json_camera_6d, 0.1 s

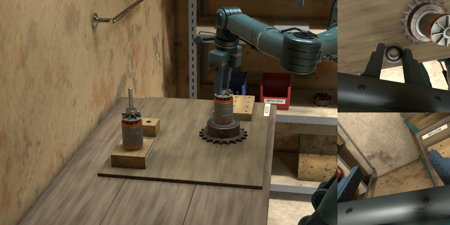R 481 -401 1985, 2 93 38, -45 35 -82, 110. L 153 -71 1631, -6 90 43, 58 -32 75, 30. Base. Camera 1579, -2 -93 -38
{"right": {"position": [0.481, -0.401, 1.985], "rotation": [0.894, 0.148, -0.423, -0.447, 0.346, -0.825], "gripper": 0.110}, "left": {"position": [0.153, -0.071, 1.631], "rotation": [-0.813, -0.297, 0.502, 0.579, -0.318, 0.751], "gripper": 0.030}, "base": [0.000, 0.000, 0.000]}

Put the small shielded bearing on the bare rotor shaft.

{"right": {"position": [0.481, -0.401, 1.985], "rotation": [0.894, 0.148, -0.422, -0.447, 0.345, -0.825], "gripper": 0.110}, "left": {"position": [0.157, -0.120, 1.649], "rotation": [-0.813, -0.296, 0.502, 0.579, -0.321, 0.749], "gripper": 0.000}, "base": [0.000, 0.000, 0.000]}
